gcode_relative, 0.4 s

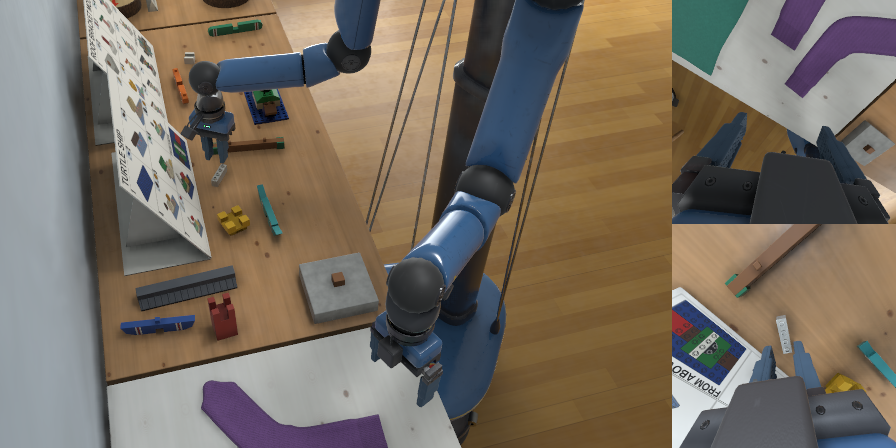R 362 -409 77, 0 0 -100, -55 84 0, 26. L 527 394 262, 0 0 -100, 0 -100 0, 94. Base. Camera 1017 788 1258, -45 -52 -73, -77 64 2

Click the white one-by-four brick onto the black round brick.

T1 G91 G1 X-0.2 Y0.4 Z-16.1
